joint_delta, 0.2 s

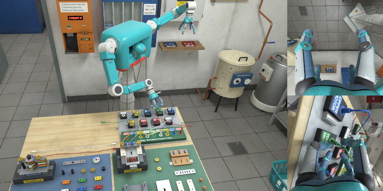R joints 26 21 -67 98 -14 -85 134, 433 -132 70, 69 -18 -70, 29 -81 50, 32, tips 0 -18 122, 27 0 123, 0 27 123, -19 0 123. L joints 65 96 -29 111 -64 116 -49, 327 425 533, 0 0 -100, 0 -100 0, 126, tips 0 73 123, 73 0 123, 0 -73 123, -73 0 123. Torso joints 660. Base. Camera 1132 -1393 1267, -45 66 -60, 81 59 4

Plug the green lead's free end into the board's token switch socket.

R500544506631522410471499t500498501i495500500m500496500r498500501 L502499500499500501501500 B500500500
